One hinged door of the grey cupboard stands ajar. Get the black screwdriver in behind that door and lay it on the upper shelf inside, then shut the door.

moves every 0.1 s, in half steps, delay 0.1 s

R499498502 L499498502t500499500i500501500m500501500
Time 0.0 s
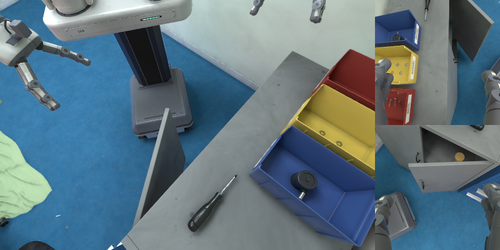C566 R421585320552582477477487403126t500425646i512574647m488574647e386545356 L551574354479578441430530565126t500575645i512426647m488426647e544536402

L493502490t500491500i500509500m500509500
L485510474498500499500t500488500i500512500m500512500
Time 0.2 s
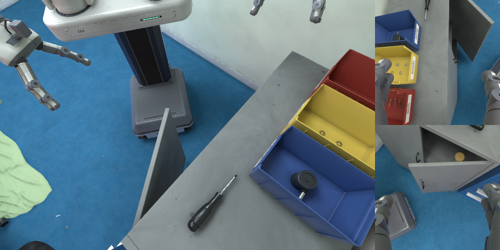C566 R421585320552582477477487403126t500425646i512574647m488574647e386545357 L551574354479578441430530565126t500574646i512427647m488427647e544536402

L477520453t500489500i500511500m500511500
L468528433496502498500t500492500i500511500m500511500
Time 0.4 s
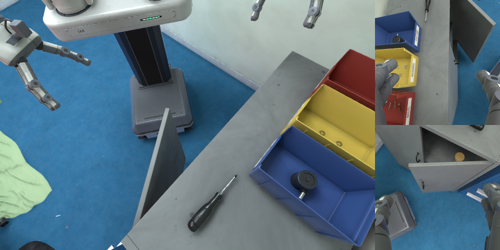C566 R421585320552582477477487403126t500425646i512574647m488574647e386545357 L549576350480578441430531565111t500565646i512436647m488436647e543537400

L461536419t500494500i500511500m500511500
L457540413495500498500t500494500i500511500m500511500
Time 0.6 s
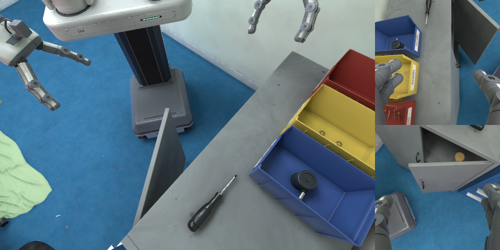C566 R421585320552582477477487403126t500425646i512574647m488574647e386545357 L545579342479578440431531565101t500560646i512443647m488443647e540540394

L456540411495500498500t500494500i500511500m500511500
L456540411t500493500i500511500m500511500
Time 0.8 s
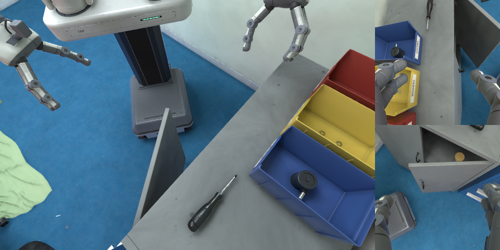C566 R421585320552582477478487403126t500425646i512574647m488574647e386545357 L541584332480577439431533564090t500557646i512449647m488449647e536544387

L456540411496500498500t500492500i500511500m500511500
L457540409495500498500t500492500i500510500m500510500
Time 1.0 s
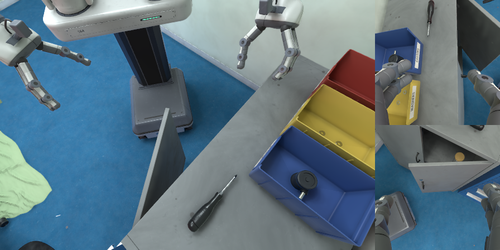C566 R421585320552582477477487403126t500425646i512574647m488574647e386545357 L536589322480576439431534564079t500552646i512456647m488456647e533548379

L456540411495500498500t500491500i500505500m500505500
L456538411495502498500t500491500i500503500m500503500
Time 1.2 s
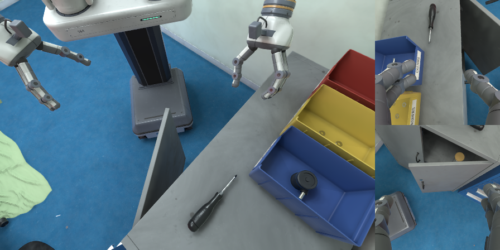C566 R421585320552582477477487403126t500425646i512574647m488574647e386545357 L531594312480575437432535564068t500547646i512462647m488462647e529552371

L456538411497502497500t500491500
L457540409497500497500t500498499i500505499m500505499
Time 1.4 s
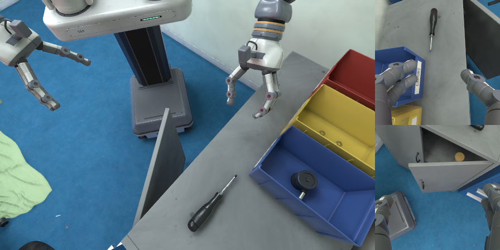C566 R421585320552582477477487403126t500425646i512574647m488574647e386545357 L526598302481575436432537564062t500542646i512463647m488463647e525556363

L456540411t500488498i500512498m500512498
L456540411497500497500t500495499i500503499m500503499
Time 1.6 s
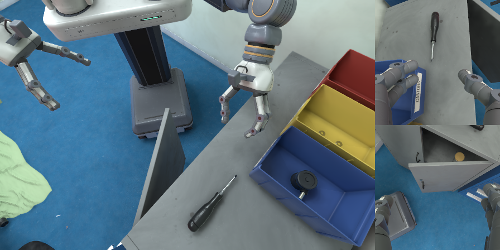C566 R421585320552582477477487403126t500425646i512574647m488574647e386545357 L522603292481574436433538564056t500539646i512466646m488466646e522560354

L456540411497500497500t500499500i500496500m500496500
L456540411497500497500t500504501
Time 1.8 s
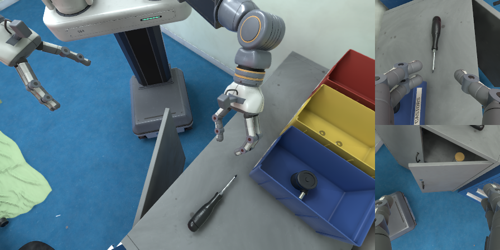C566 R421585320552582477477487403126t500425646i512574647m488574647e386545357 L517608282482574435433539563046t500533645i512470646m488470646e518564346

L457538413497500497500i500496501m500496501
L458536416497498497500
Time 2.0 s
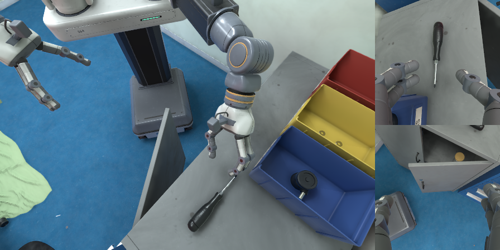C566 R421586320552582477477487403126t500425646i512574647m488574647e386545357 L512612272483574435434540563054t500536645i512465646m488465646e514568337

L464534423498498495500
L466530433
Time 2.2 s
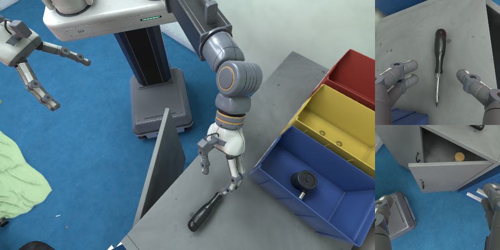C566 R421586320552582477477487403126t500425646i512574647m488574647e386545357 L508617262484574434434542563056t500537646i512464647m488464647e510571328

L472524444499500497500
L477518453
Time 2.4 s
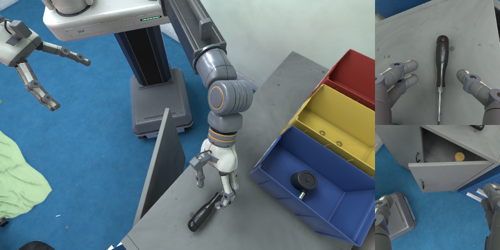C566 R421586320552582477477487403126t500425646i512574647m488574647e386545357 L504620255485574434434543562056t500537646i512464647m488464647e507575321

L483514464
L485510474498500499500
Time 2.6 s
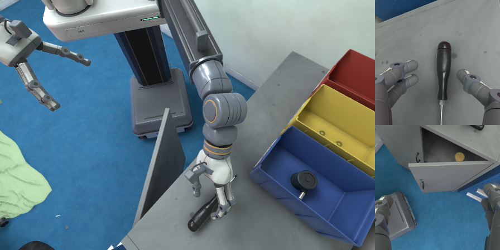C566 R421586320552582477477487403126t500425646i512574647m488574647e386545357 L502622250486574434435543562056t500537646i512464647m488464647e505577315

L491504485
hold
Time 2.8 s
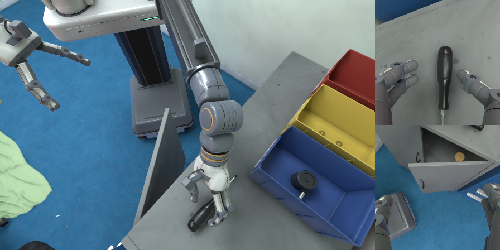C566 R421586320552582477477487403126t500425646i512574647m488574647e386545357 L501624247486574434435543562056t500537646i512464647m488464647e503578312

hold
hold
hold
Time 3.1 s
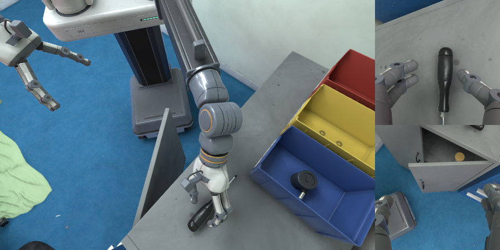C566 R421586320552582477478487403126t500425646i512574647m488574647e386545357 L501624247486574434435544562056t500537646i512464647m488464647e503578312

hold
L500494504
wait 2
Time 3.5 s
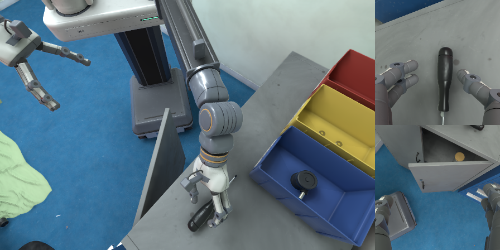C566 R421586320552582477478487403126t500425646i512574647m488574647e386545357 L501623247486574434435544562056t500537646i512464647m488464647e503578312

hold
L495512498
L489530495t500495500i500504500m500504500
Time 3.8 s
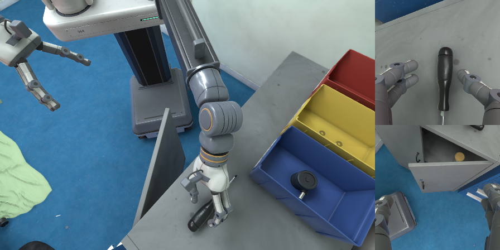C566 R421586320552582477478487403126t500425646i512574647m488574647e386545357 L501623247486574434435544562056t500537646i512464647m488464647e503578312

L491538491499502497500i500505500m500505500
L493536490t500495500i500505500m500505500
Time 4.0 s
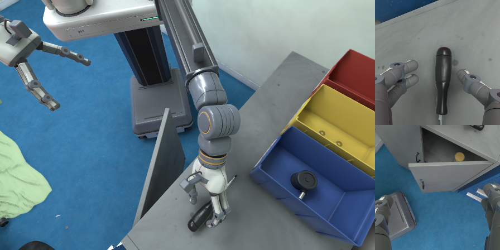C566 R421586320552582477478487403126t500425646i512574647m488574647e386545357 L500627247486574434435544562054t500536646i512465647m488465647e502581311

L495528491500500500500t500494500i500505500m500505500
L496520494t500494500i500505500m500505500
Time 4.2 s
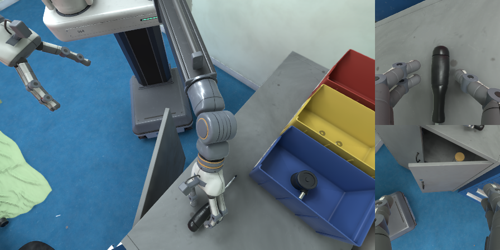C566 R421586320552582477478487403126t500425646i512574647m488574647e386545357 L499631245486574434436544563047t500532646i512468647m488468647e502585310

L499508497t500494500i500505500m500505500
Lt500494500i500505500m500505500
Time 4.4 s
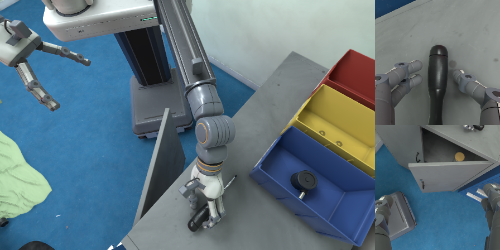C566 R421586320552582477478487403126t500425646i512574647m488574647e386545357 L499634244486574434436544563041t500529646i512471647m488471647e501587309

Lt500494500i500505500m500505500
L499498502t500494500i500505500m500505500
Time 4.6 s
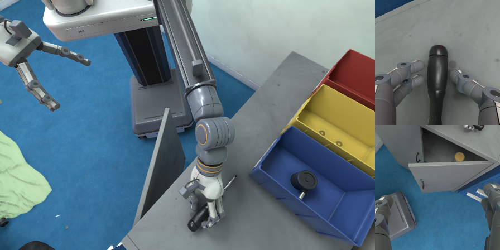C566 R421586320552582477478487403126t500425646i512574647m488574647e386545357 L499634244486574434436544563034t500525646i512474647m488474647e501587309

Lt500494500i500505500m500505500
Lt500499500i500505500m500501500
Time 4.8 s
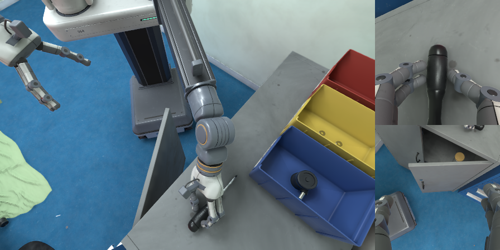C566 R421586320552582477478487403126t500425646i512574647m488574647e386545357 L499634244486574434436544563028t500522646i512477647m488476647e501587309

Li500505500
Li500505500
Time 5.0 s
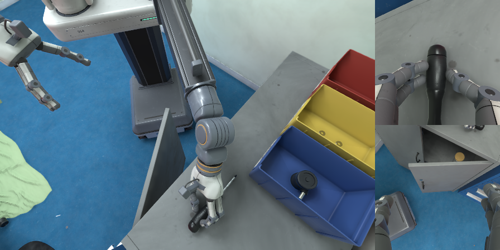C566 R421586320552582477478487403126t500425646i512574647m488574647e386545357 L499634244486574434436544563025t500520646i512480647m488476647e501588309

Lt500498499i500501500
Lt500490497i500505498m500508498
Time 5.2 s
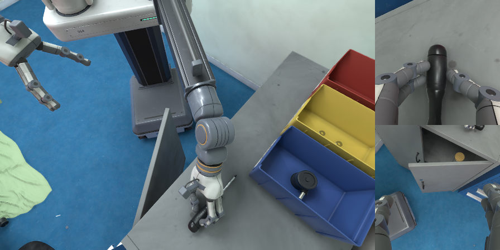C566 R421586320552582477478487403126t500425646i512574647m488574647e386545357 L499634244486574434436544563025t500521646i512482647m488476647e501588309

L499494502t500482493i500511496m500514496
L499482506t500477490i500516493m500518493
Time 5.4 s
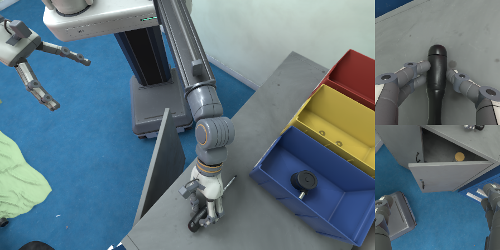C566 R421586320552582477478487403126t500425646i512574647m488574647e386545357 L499634244486574434436544563024t500520646i512482647m488477647e501588309

L500470511t500479490
L497466527502496501500t500479491i500517493m500518494
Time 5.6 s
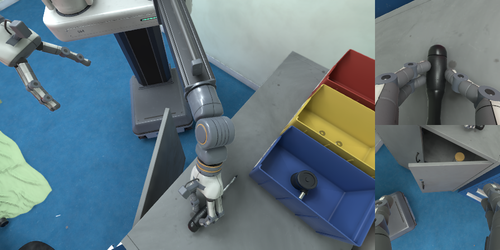C566 R421586319552582477478487403126t500425646i512574647m488574647e386545357 L498633244486574434436544563021t500518645i512482647m488477647e501586309

L494468548501492503500
L490478572503488503500
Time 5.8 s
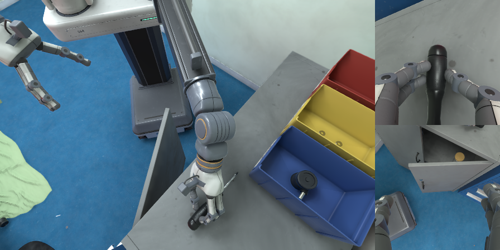C566 R421586319552582477478487403126t500425646i512574647m488574647e386545357 L498629248487574434434543562021t500518645i512482647m488478647e500582314

L489490589505486504500
L488494597506484507500
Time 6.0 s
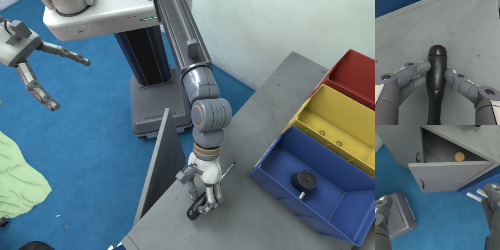C566 R421586320552582477478487403126t500425646i512574647m488574647e386545357 L498628254489574434431542559021t500518645i512482647m488478647e499581319

L489496600506482507500
L489496600506482507500
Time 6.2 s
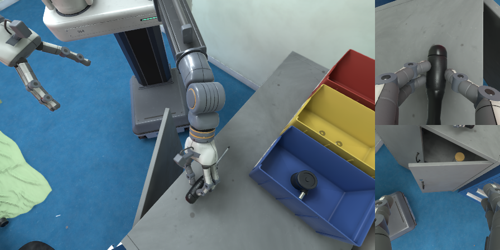C566 R421586320552582477478487403126t500425646i512574647m488574647e386545357 L496628265491575435427539556021t500518645i512482647m488478647e496581328

L487496599504482506500
L487496593504482506500
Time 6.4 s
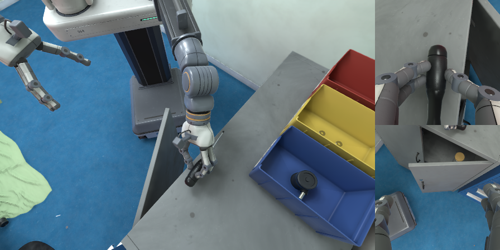C566 R421586320552582477478487403126t500425646i512574647m488574647e386545356 L495627275493576436422536551021t500518645i512482647m488478647e493580339

L488496587504484506500
L491496575504488506500
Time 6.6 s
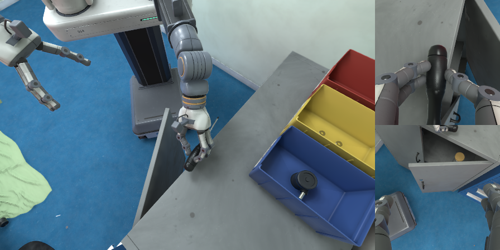C566 R421586320552582477478487403126t500425646i512574647m488574647e386545356 L494627286496577436418534546021t500518645i512482647m488478647e491580349

L492496567504490506500
L493498556502490505500
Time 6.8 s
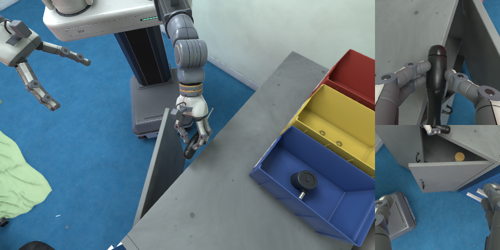C566 R421586320552582477478487403126t500425646i512574647m488574647e386545357 L493627294497578437415531543021t500518645i512482647m488478647e489579357

L495498546503492503500
L497496536502494501500
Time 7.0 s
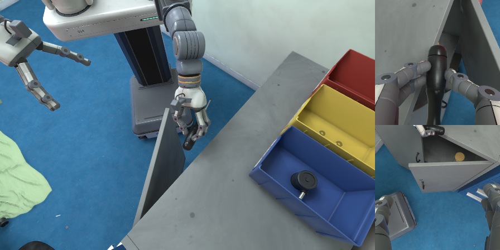C566 R421585320552582477478487403126t500425646i512574647m488574647e386545357 L492627300498578438413529539021t500518645i512482647m488478647e487579363

L498496525502496501500
L498498514
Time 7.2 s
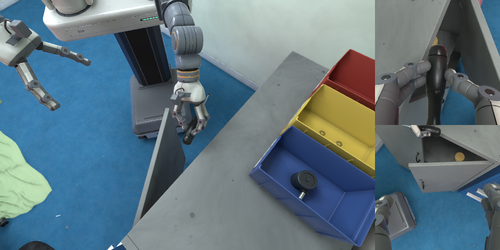C566 R421585320552582477478487403126t500425646i512574647m488574647e386545357 L492627304499579438412528538021t500518645i512482647m488478647e486578366

hold
hold
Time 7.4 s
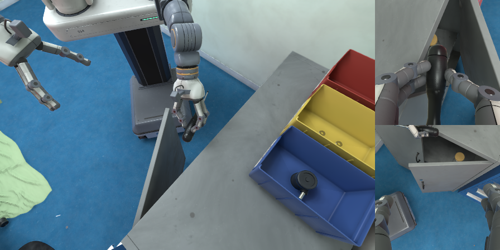C566 R421585320552582477478487403126t500425646i512574647m488574647e386545357 L492627306499579439411528537021t500518645i512482647m488478647e486578368

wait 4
L497498501
hold
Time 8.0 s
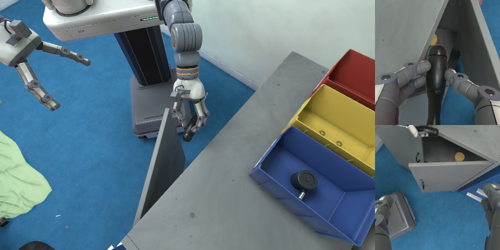C566 R421585320552582477478487403126t500425646i512574647m488574647e386545357 L492627306499579439411528537021t500518645i512482647m488478647e486578368

hold
hold
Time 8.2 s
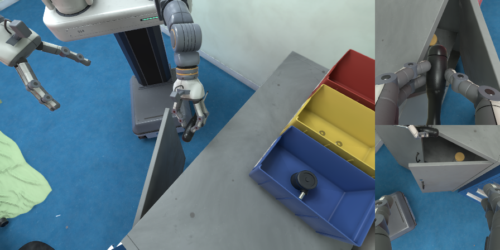C566 R421586320552582477478487403126t500425646i512574647m488574647e386545357 L492627306499579439411528537021t500518645i512482647m488478647e486578367

R499500502 L500498500
R499506502e500508500 L500504500e500508500
R499514502e500516500 L499512502e499516502
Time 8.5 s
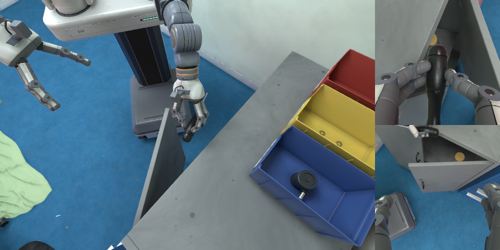C566 R421586320552582477478487403126t500425646i512574647m488574647e386545357 L492628306499579439411528537021t500518645i512482647m488478647e486578367

R499520502e501524498 L501520503e500524504
R499528502e500530500 L501528503e499532502
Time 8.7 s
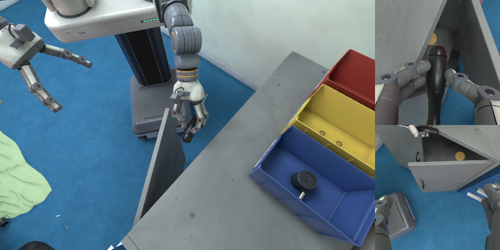C566 R421589320552582477478487403126t500425646i512574647m488574647e386548357 L492631306499579439411528537021t500518645i512482647m488478647e486582367

R499536502e500538500 L499536502e499540502
R500542500e500544500 L499542502e499546502
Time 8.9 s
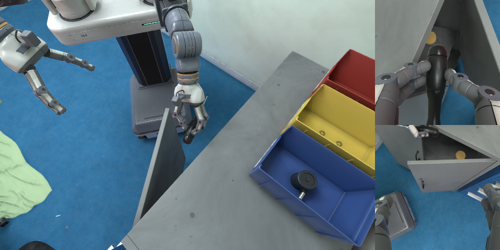C566 R421592320552582477478487403126t500425646i512574647m488574647e386550357 L492634306499579439411528537021t500518645i512482647m488478647e486584367

R500550500e500550500 L499548502e499550502
R499552502e499554502 L500552500e500552500
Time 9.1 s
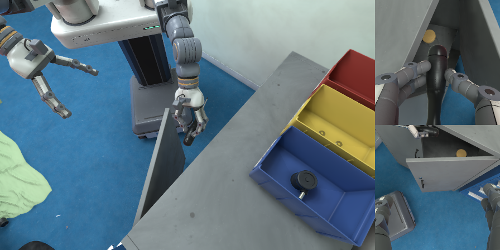C566 R421599319552582477478487403126t500425646i512574647m488574647e386558356 L492641306499579439411528537021t500518645i512482647m488478647e486592367

R499548502e499550502 L500548500e500550500
R499542502e500544500 L499542502e499544502
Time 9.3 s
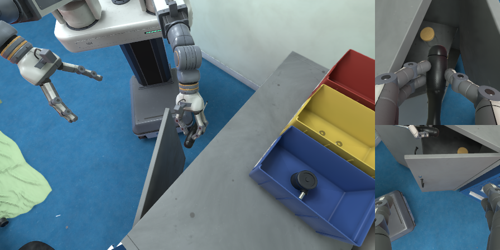C566 R421603320552582477478487403126t500425646i512574647m488574647e386561357 L492645306499579439411528537021t500518645i512482647m488478647e486595367

R499536502e500538500 L499534502500498500500e499538502
R499536502e500540500 L499536502e499538502
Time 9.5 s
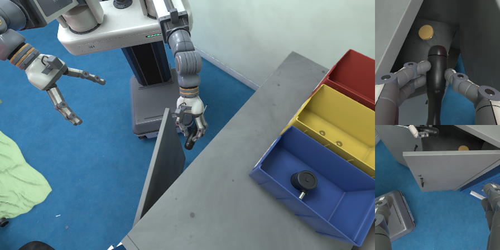C566 R421608320552582477478487403126t500425646i512574647m488574647e386566357 L492650306499579439411528537021t500518645i512482647m488478647e486600367

R499540502e500542500 L499540502e501542503
R499534502e500538500 L499534502e501538503
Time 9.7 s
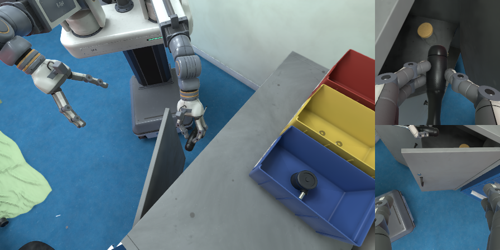C566 R421612320552582477478487403126t500425646i512574647m488574647e386570357 L492654306500579439411528536021t500518645i512482647m488478647e486604367

R499536502e500538500 L499534502e502538501
R499538502e500540500 L499536502e502540501
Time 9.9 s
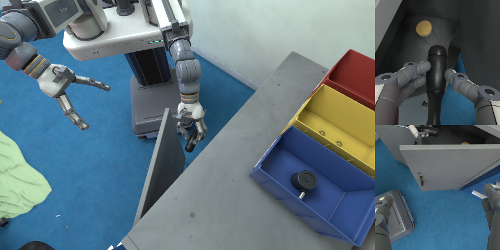C566 R421618320552582477478487403126t500425646i512574647m488574647e386576357 L492660306499579439411528536021t500518645i512482647m488478647e486610367

R502540501e500542500 L499538502e502542501
R502542501e500544500 L499542502t500480492i500518493e502544501
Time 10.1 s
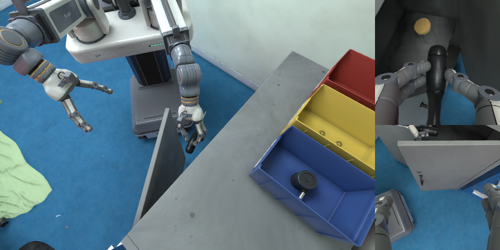C566 R421621320552582477477487403126t500425646i512574647m488574647e386579357 L492663306499579439411528536021t500518645i512482647m488478647e486612367

R499540502e500542500 L500540500e502542501
R499532502e500536500 L500532500e502536501
